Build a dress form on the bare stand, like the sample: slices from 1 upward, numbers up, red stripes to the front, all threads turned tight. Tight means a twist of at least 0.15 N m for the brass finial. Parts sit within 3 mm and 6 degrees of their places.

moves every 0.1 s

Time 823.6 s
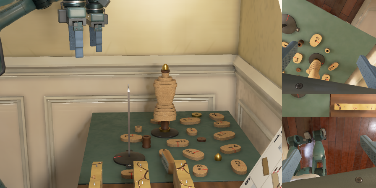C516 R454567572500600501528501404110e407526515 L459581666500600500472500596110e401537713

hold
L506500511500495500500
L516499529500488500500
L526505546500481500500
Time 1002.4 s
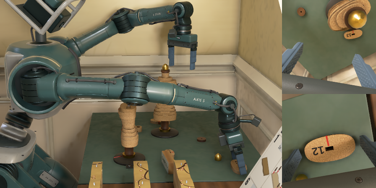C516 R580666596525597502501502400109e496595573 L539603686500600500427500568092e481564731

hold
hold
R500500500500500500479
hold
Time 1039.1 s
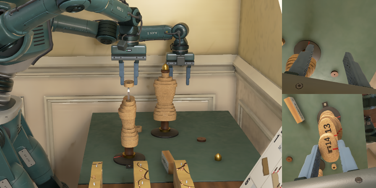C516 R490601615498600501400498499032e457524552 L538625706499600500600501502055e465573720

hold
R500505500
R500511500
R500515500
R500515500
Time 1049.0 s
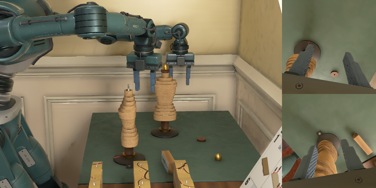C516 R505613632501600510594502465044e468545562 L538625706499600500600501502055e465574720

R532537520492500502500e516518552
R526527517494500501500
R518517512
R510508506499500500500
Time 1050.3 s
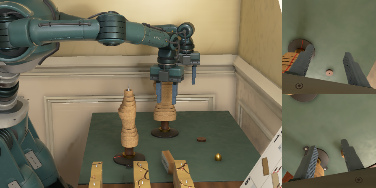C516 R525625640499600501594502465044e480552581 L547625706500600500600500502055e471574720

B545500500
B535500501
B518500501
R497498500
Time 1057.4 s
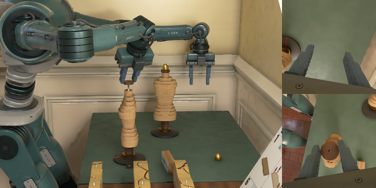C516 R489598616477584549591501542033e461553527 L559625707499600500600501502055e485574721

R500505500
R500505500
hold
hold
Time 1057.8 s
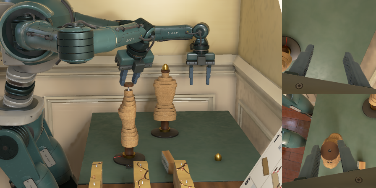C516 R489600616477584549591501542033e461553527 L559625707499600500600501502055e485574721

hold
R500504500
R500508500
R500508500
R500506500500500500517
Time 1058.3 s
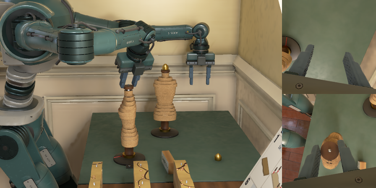C516 R489603616477584549591501542033e461554527 L559625707499600500600501502055e485574721

hold
hold
hold
hold
hold
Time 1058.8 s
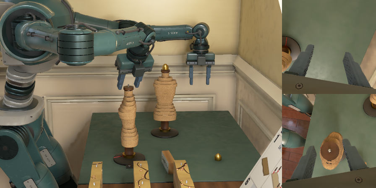C516 R489603616477584549591501542050e461554527 L559625707499600500600501502055e485574721

R504492495499498499500
R510486490498495498500
R525492485494489496500e512492509
R539505483491483494500e524493519
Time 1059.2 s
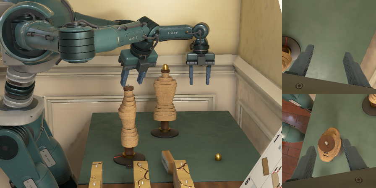C516 R492600613476586546589500546050e463552528 L559625707499600500600501502055e485574721

R549520487488479492500e533497529
R553531493488478491495e536503535
R553538500488477489500e536507540
R552541504489477487493e532508541
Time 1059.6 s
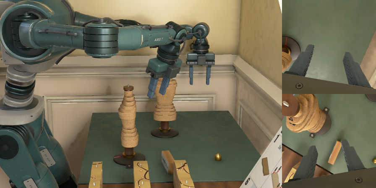C516 R514611609477595522568500573045e478553542 L559625707500600500600501502055e485573721

R551544506490476486500e528510541
R551545507491477485500
R550545508493477484500
R550546508494477484500
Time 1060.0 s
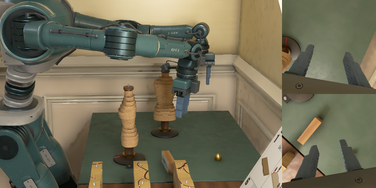C516 R535629612492600504540500591040e488559558 L559625707500600500600500502055e485574721

R550546507496478483500
R551546506497479483500
R550545503498480484500e505526532
R545543501499482486500e502527531
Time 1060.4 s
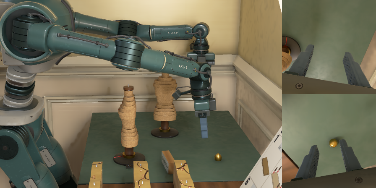C516 R553646613510599499515499599040e491569572 L559625707499600500600501502055e485574721

R534535499500486489500e499523524
R520524499500491492500
R510512500500496495500
R503505500
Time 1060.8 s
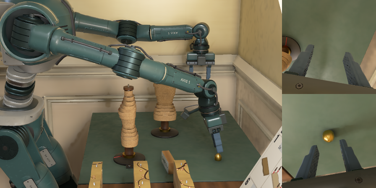C516 R565659613524597502497499600040e491576580 L559625707499600500600501502055e485574721

hold
hold
R500506500
R500512500
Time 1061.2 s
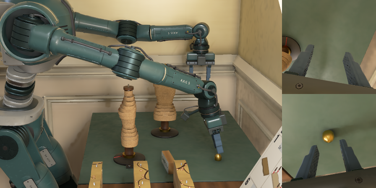C516 R566659613525597502497499600040e491577580 L559625707499600500600501502055e485574721

R499516501
R500516500
R500513500
R500509500
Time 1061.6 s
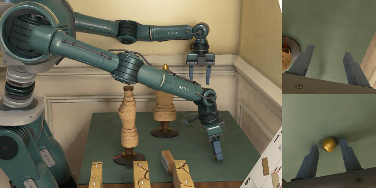C516 R565666613524597502497499600040e490581584 L559625707499600500600501502055e485574721

hold
hold
R500500500
R500500500500500500480
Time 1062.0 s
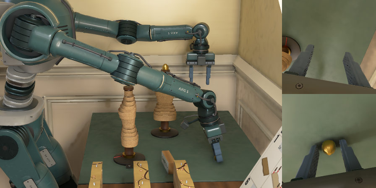C516 R565667613525597502497499600040e490582584 L559625707499600500600501502055e485574721

hold
R500501500
hold
hold
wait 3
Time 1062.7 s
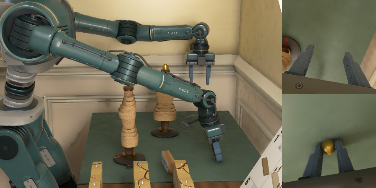C516 R566667613525597502497499600024e490582585 L559625707499600500600501502055e485574721

R499493500500499500500
R497485500
R489472500500498500500
R478464500500496500500
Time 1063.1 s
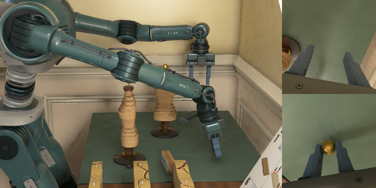C516 R564661613525597502496499600024e490578578 L559625707499600500600501502055e485574721

R469456500500495500500e498464455
R463453501500494501500e494463458
R460450503500493501500e492465463
R459451503500493501500e488469465
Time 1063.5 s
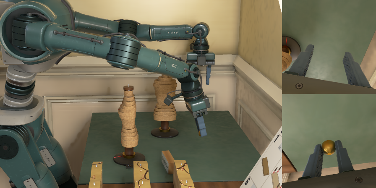C516 R549642614525597504487499599024e488563560 L559625707499600500600501502055e485574721

R458451504500492501500e488470470
R456451505500492501500
R454453505500491501500
R454454505500491501500
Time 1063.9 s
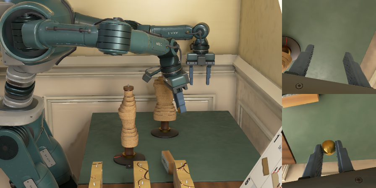C516 R534624616524597507477499597024e482552549 L559625707499600500600501502055e485574721

R452456505500491500500
R450458505500492500500
R449461503500492501500e485480485
R450465502500493501500e486480488
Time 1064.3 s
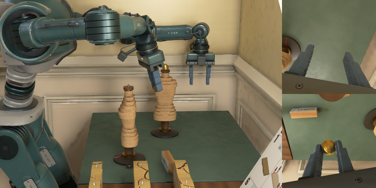C516 R511604618524597510464499593024e476544541 L559625707499600500600501502055e485574721

R459474500500494500500
R471484499500496500500
R485493499500498501500
hold
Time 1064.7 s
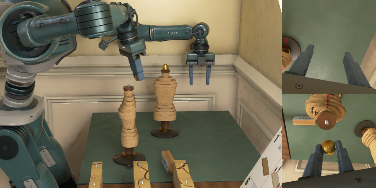C516 R498597617523597511458499591024e472540538 L559625707499600500600501502055e485574721

R499499501
hold
R499500500
R491501497
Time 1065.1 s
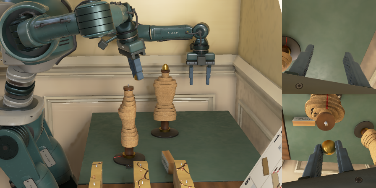C516 R498597618523597511458499591024e472540538 L559625707499600500600501502055e485574721

R481502494
R479503493
R485504495
R492504498
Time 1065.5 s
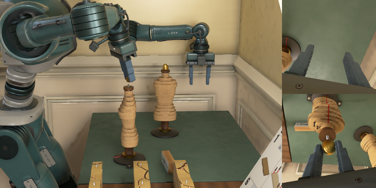C516 R491598615523597511458499591024e469541535 L559625707499600500600501502055e485574721

hold
hold
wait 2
R500503500
R500505500
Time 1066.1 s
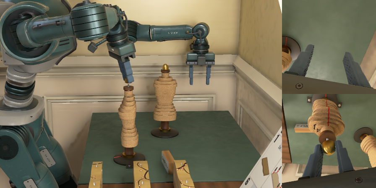C516 R490599615523597511458499591024e469541535 L559625707499600500600501502055e485574721

R500505500
R500504500
R500504500
R500499500
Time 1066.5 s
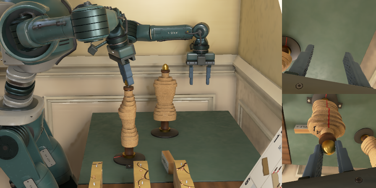C516 R490600615523597511458499591024e470542535 L559625707499600500600501502055e485574721

hold
hold
hold
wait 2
R500498500
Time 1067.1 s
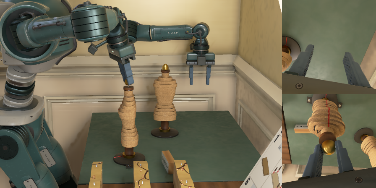C516 R490600615523597511458499591024e470542535 L559625707499600500600501502055e485574721

R501496500
R501496500
hold
hold
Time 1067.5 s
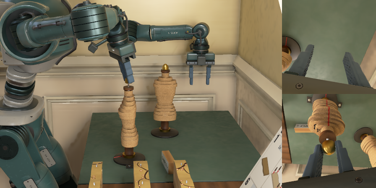C516 R490599615523597511458499591024e469541535 L559625707499600500600501502055e485574721

hold
R500501501
R500502501
R500504500499500501500
R500504500
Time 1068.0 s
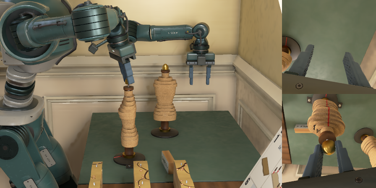C516 R490600615522597511458500591024e470541535 L559625707499600500600501502055e485574721

R500504500
R500500500
hold
hold
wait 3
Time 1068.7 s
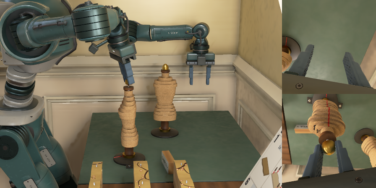C516 R490600615522597510458500591024e470542536 L559625707499600500600501502055e485574721

R498497499501501499500
R497496499
R498496499
hold
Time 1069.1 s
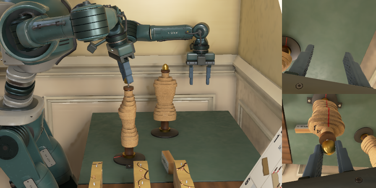C516 R490599615523597511459499591024e469541535 L559625707499600500600501502055e485574721

hold
hold
R500501500
R500503500
R500504500500499500500
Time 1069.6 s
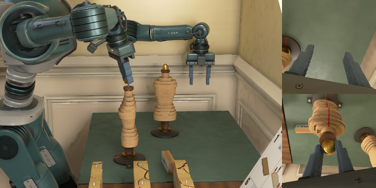C516 R490599615523597511459499591024e469541535 L559625707499600500600501502055e485574721

R500504500
R500504500
R500500500
hold
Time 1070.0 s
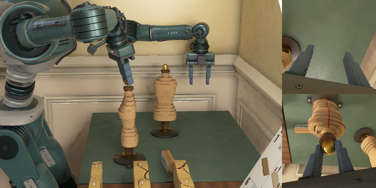C516 R490600615523597511458499591024e469542535 L559625707500600500600500502055e485574721

hold
hold
hold
hold
R500497501
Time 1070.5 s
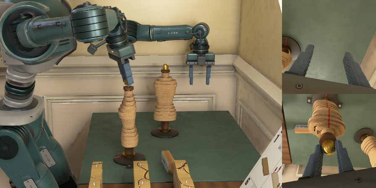C516 R490600615523597511458499591024e469542535 L559625707499600500600501502055e485574721

R500495502
hold
hold
R501500500
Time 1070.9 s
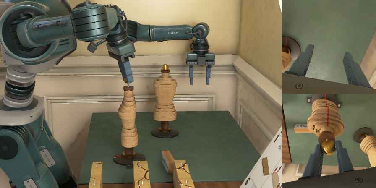C516 R490599616523597511458499591024e470541535 L559625707499600500600501502055e485574721

hold
hold
R500502500
R500503500
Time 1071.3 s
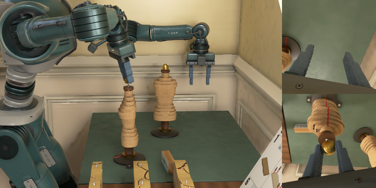C516 R490599616523597511458499591024e470541535 L559625707499600500600501502055e485574721

R500504500
R500504500
R500504500
R500500500
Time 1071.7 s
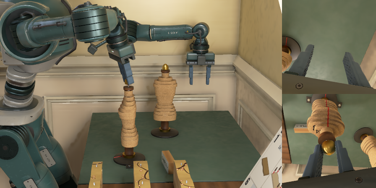C516 R490600616523597511458499591024e470542535 L559625707500600500600500502055e485574721

hold
hold
hold
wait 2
R500498498499501501500
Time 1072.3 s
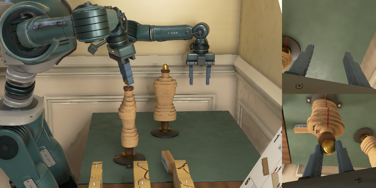C516 R490600616523597511458499591024e470542535 L559625707499600500600501502055e485574721

R500496497
R501496498
hold
hold
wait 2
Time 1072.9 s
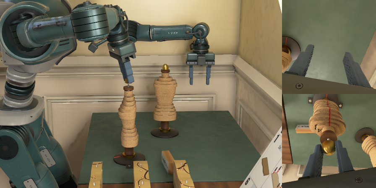C516 R490599615522597510459500591024e470541535 L559625707499600500600501502055e485574721

R500502500
R500504500
R499505500
R499504500
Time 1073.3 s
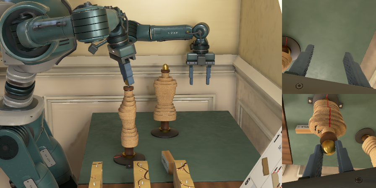C516 R490600615523597510459500591024e470542535 L559625707499600500600501502055e485574721

R500500500
hold
hold
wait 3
R499497501501499499500
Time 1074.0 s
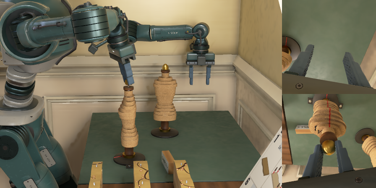C516 R490600615522597510459500591024e470542535 L559625707499600500600501502055e485574721

R499495502
hold
hold
hold
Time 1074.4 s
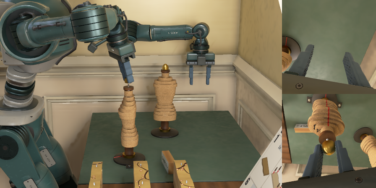C516 R490599615523597511458499591024e470542535 L559625707499600500600501502055e485574721

R500502500
R500504500
hold
hold
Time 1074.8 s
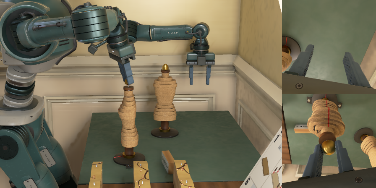C516 R490600615523597511458499591024e470542535 L559625707499600500600501502055e485574721

hold
R501500499
hold
R500500499
R500501499
